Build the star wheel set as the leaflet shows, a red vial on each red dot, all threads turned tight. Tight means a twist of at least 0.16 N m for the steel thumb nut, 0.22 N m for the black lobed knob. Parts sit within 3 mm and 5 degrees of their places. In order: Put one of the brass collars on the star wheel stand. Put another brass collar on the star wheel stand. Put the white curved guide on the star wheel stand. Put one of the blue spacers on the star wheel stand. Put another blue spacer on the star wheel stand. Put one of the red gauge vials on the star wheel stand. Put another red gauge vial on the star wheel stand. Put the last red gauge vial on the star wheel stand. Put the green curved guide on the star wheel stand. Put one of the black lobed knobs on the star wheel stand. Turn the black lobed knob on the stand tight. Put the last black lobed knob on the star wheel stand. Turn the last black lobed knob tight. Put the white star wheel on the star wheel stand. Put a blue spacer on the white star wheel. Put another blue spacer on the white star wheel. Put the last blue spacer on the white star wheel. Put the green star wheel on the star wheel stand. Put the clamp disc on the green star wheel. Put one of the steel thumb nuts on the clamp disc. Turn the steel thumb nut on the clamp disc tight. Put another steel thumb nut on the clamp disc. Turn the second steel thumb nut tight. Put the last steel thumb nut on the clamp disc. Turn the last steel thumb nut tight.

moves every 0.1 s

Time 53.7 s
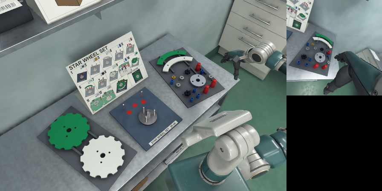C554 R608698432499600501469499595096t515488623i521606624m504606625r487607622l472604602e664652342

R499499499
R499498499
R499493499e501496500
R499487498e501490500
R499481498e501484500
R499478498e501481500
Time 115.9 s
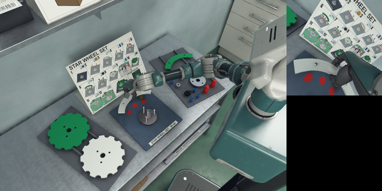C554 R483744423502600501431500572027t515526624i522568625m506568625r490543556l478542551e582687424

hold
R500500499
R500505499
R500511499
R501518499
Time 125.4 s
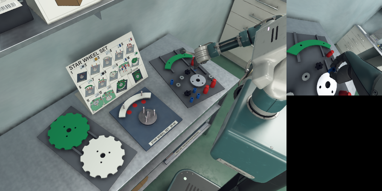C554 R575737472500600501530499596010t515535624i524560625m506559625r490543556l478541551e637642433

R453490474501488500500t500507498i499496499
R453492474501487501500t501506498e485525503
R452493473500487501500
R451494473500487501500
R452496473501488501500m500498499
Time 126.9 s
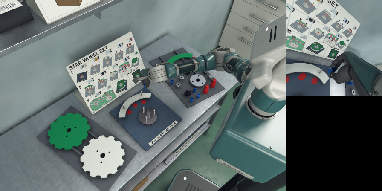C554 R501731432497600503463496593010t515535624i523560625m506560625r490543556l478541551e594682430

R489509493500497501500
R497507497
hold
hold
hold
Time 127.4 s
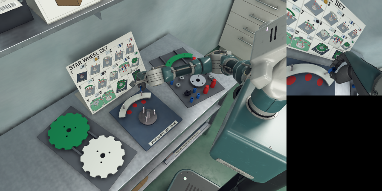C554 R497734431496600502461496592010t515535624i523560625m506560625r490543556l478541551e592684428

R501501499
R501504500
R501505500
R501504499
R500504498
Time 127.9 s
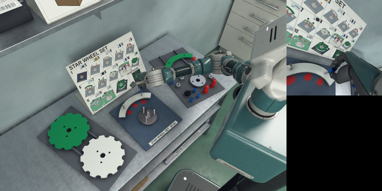C554 R498736431496600502461496592010t515535624i523560625m506560625r490543556l478541551e592685428

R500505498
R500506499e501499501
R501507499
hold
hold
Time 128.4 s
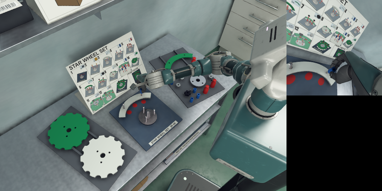C554 R498739431496600502461496592010t515535624i523560625m506560625r490543556l478541551e592685428

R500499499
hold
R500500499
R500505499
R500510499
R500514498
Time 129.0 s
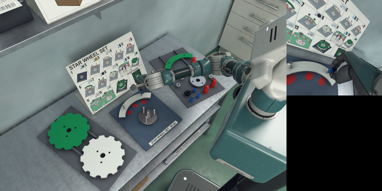C554 R497741431496600502461496592010t515535624i523560625m506560625r490543556l478541551e592686427

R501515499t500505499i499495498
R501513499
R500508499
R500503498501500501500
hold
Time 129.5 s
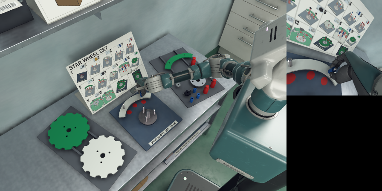C554 R497747431495600503461495592010t514534624i523559625m506559625r490543556l478541551e592688426

hold
hold
R500500499
Rt501505499i500497499m500499500
Rt500502500i500499500
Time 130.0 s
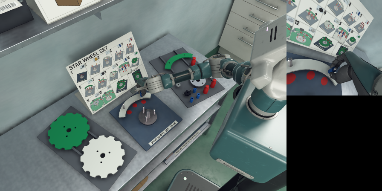C554 R497747431495600503461495592010t514534624i523559625m506559625r490543556l478541551e592688425

Rt500499500i500501500m500501500
Rt500498500m500501500
Rt500498500i500502500m500502500
Rt500497500i500503500m500503500
Rt500497500i500503500m500503500
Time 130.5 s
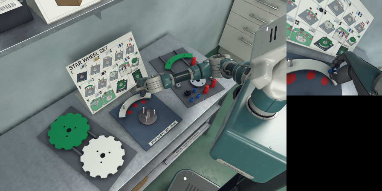C554 R497747431495600503461495592015t514531624i524562625m506562625r490543556l478541551e592688425

Ri500503500m500503500r500499502l500499502
Rt501498500r500498506l500498505
Rr500499505
R501498499i500501500
R501491499r500500502l501500502
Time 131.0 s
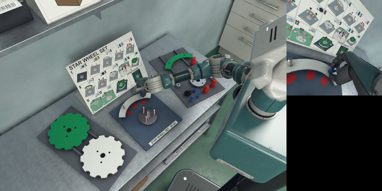C554 R497747431495600503461495592021t515529624i524565625m506565625r490541561l478539556e592688426

R502483499500499500500t500499500i500501500m500502500r500500502
R507475500500498500500i500501500l500500502
R516472502500497499500r500500502l500500502e516482513
R532479504500495499500e532476515
R546489506500493499500r500500502
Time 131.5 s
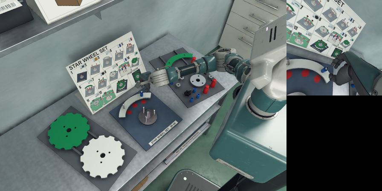C554 R504736432495600503456495590023t515528624i524566625m506567625r490541564l478539559e600681430

R553496507499492499500r500499501
R554498507499492499500r500499501
R553499507500491499500
R553499507500491499500
R553500507500491498500l500500501
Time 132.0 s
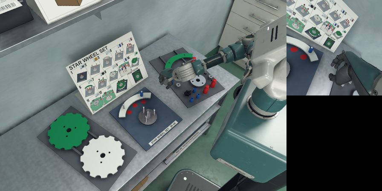C554 R533736437496600502443496582023t515528624i524566625m506567625r490540566l479539559e627661434

R553501507500492498500
R553502507499492499500
R553503507499492499500
R553507507500492499500
R551510506500492499500
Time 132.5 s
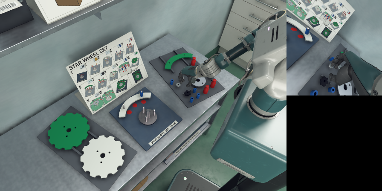C554 R561738442498600502432497573023t515528624i524566625m506567625r490540566l478539560e640633432

R543516505500493499500
R533520504500494499500
R519520502500496499500
R508515500
R501508499
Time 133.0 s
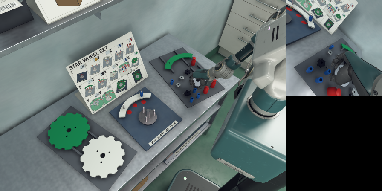C554 R576747444499600502425498566023t515528624i524566625m506567625r490540566l478539560e641630431

hold
hold
hold
R500503500
R500508500
R500512499
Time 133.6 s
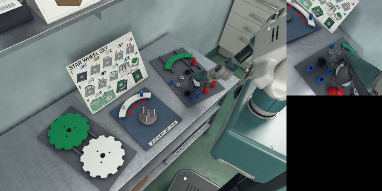C554 R576749444499600502425498566023t515528624i524566625m506567625r490540566l478539560e641632431

R500513499
R500510499
R500507499
R500503499
hold
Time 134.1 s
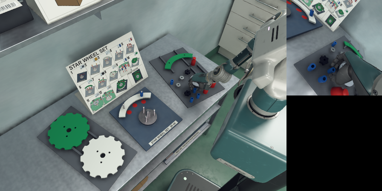C554 R576754444499600502425498566023t515528624i524566625m506567625r490540566l478539560e640637432

hold
Rt500505500i500496500m500496500
hold
Rt500505500i500496500m500495500
Rt500505500i500496500m500495500
Ri500496500m500495500
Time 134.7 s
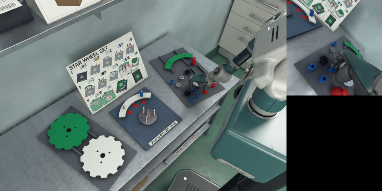C554 R576754444499600502425498566013t515533625i524562625m506561625r490540566l478539560e640636432

Rt500502499i500499500m500500499l501500499
Rt501507498i499498499m500499499r500500498l501500498
Rt502511496i499496498m500498498r500500497l501500497
Ri499495498r500500497
Rt501510497i499493498m500495499r500500497l500500497
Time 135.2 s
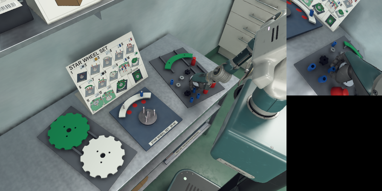C554 R576754444499600502425498566010t515536624i524562625m506560624r490540563l479539557e640636432

Rt501509498i499492498r500500497
Rr500500497l500500498
Rt501509497m500497498r500500497l501501498
R499495499
R499487499t501510497r500501498l500501498
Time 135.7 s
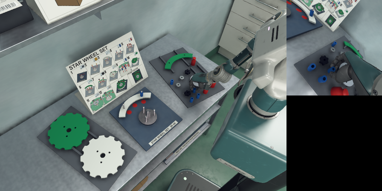C554 R576754444499600502425498566009t515535624i524561625m506559624r491540559l479540554e640636432

R494477497
R485468493
R472466489t502510497m500497499r499501498l500501498
R460472486
R453480483500500501500
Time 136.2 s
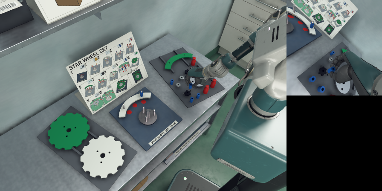C554 R565739441499600502425498566009t515535624i524561625m506559624r490541556l478541551e641630431

R450485482r500502499
R449488482501500501500
R449491482
R449492482501500501500e476547505
R448494482e469547504
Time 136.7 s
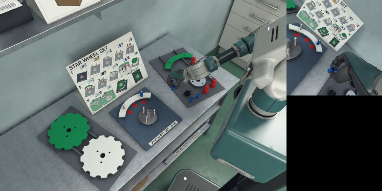C554 R539733431498600502425497567009t515535624i524561625m506559624r490543555l478542551e633652434

R448495482501500501500e464545502
R449496482e459543499
R449496482501500501500e456539497
R449497481e454535495
R449498481e452530493
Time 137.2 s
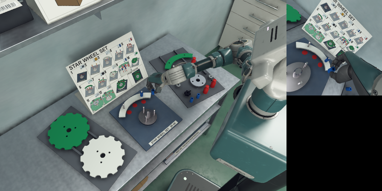C554 R511731422498600503425496566009t515535624i524561625m506559624r490543555l478542551e610675433

R448498481500500502500
R448499482
R449500482501500501500t502510497m500498500
R452501482
R457503484501500501500
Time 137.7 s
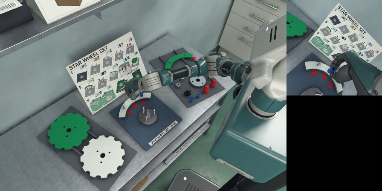C554 R484730412496600503425495566010t515535624i524561625m506559625r490543555l478542551e583686426

R468506488e470505488
R482509493
R493508497
hold
hold
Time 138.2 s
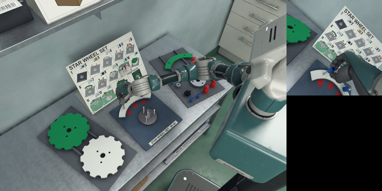C554 R474734409496600504425494566010t515535624i524561625m506559625r490543555l478542551e575688422

hold
R500502498
R500504497
R500505497
R500504498
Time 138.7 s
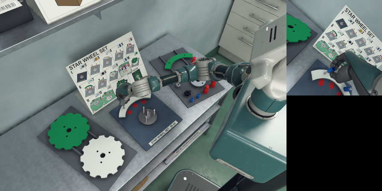C554 R474735409496600504425494566010t515535624i524561625m506559625r490543555l478542551e575689421

R500504499t503510497i498492497
R500505499
R500507499
R501507499
R501505499
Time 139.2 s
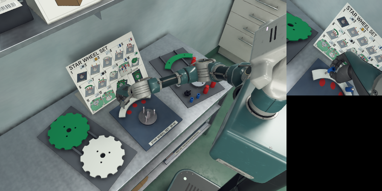C554 R474739409496600504425494566010t515535624i524561625m506559625r490543555l478542551e575690420

hold
hold
hold
R500504499
R500510499
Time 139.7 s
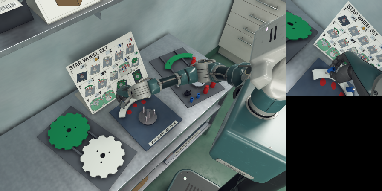C554 R474741409496600504425494566010t516535624i524561625m506559625r490543555l478542551e575690420

R501514498
R501515499
R500512499
R500508499
hold
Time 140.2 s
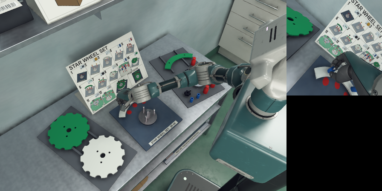C554 R474747409496600504425494566010t516535624i524561625m506559625r490543555l478542551e575693418

R500501498
hold
hold
Rt501507498i499494498
Rt500502500i500498500m500499500
Rt500499500i500501500m500501500
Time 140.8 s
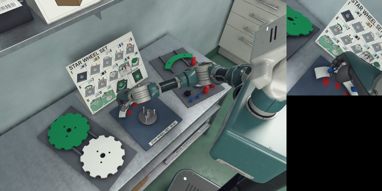C554 R474747409496600504425494566010t515535624i524561625m506559625r490543555l478542551e575693418

Rt500499500i500501500m500502500
R501500499t500498500i500502500m500502500
Rt500498500i500502500m500503500
Rt501497500i500504500m500504500
R500499499t500496500i500502500r500499502l500499501
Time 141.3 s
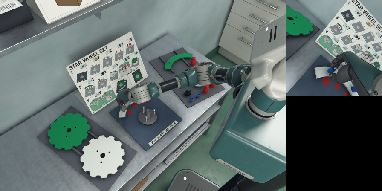C554 R474747409496600504425494566017t515532624i524564625m506563625r490543555l478542551e576693418

Rr500498506l500498505
Rm500501500r500499504l500499504
R500498499t500498500i500501500m500502500r500499507l501499506
R501491500t500494500i500505500m500506500r500499505
R504484502501501500500m500506500r500499504l501499504e501492508
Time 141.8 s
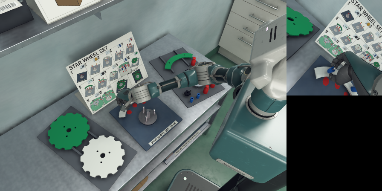C554 R474746409496600504425494566025t515527625i524567626m506567625r490541564l479539558e576692418

R513479510500503499500r500500502l500500502
R524478519500505499500r500500501l500500501
R533481527500507500500
R539486530500508500500
R540490532499508499500
